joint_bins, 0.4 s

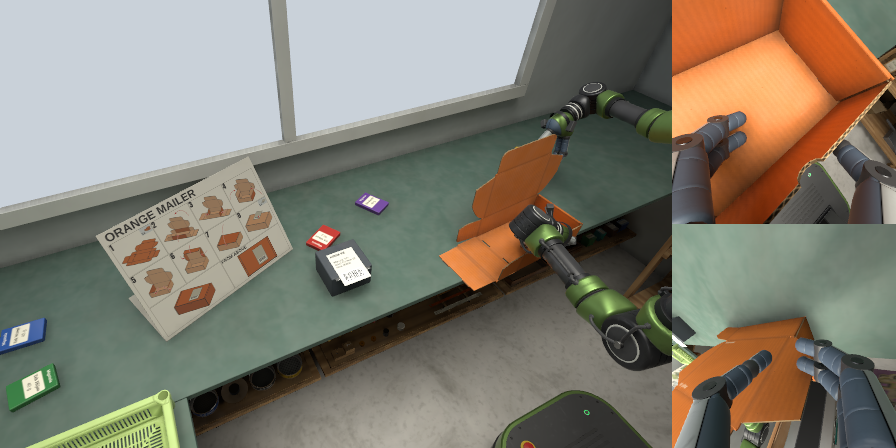R joints 9 52 31 67 -98 103, 685 -152 962, -27 48 -83, -26 -87 -42, 26, tips 0 -22 146, 12 21 147, -12 21 147. L joints -11 1 92 60 -90 52, 493 -15 833, 34 -48 -80, -64 -75 18, 82, tips 0 50 145, 12 -49 147, -12 -48 145. Torso joints 656. Base. Camera 7 896 1685, 66 -31 -68, -43 -90 0

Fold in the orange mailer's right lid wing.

140 81 202 156 127 158 53 128 128 128 128 128 128 128 128 128 128 128 128 128 128 128 164 128 128 128 128 128 128 128 128 128 128 128 128 128
